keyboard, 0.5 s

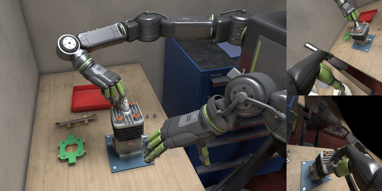R -94 500 685, 20 97 -9, 89 -22 -39, 12, tips 16 33 124, 24 61 126, 6 59 125, -10 43 55, -22 42 51. L 75 430 382, 0 100 0, 96 0 -28, 96, tips 15 12 123, 21 -106 124, 4 -106 125, -13 -107 122, -28 -104 102. Base. Camera 706, 0 57 82, 100 0 0

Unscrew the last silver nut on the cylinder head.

R> d2 f1 w2 i3 e50 j2 z4 thumb 0 -1 0 middle 1 2 0 ring 0 -2 6 little 0 -1 4 L> w2
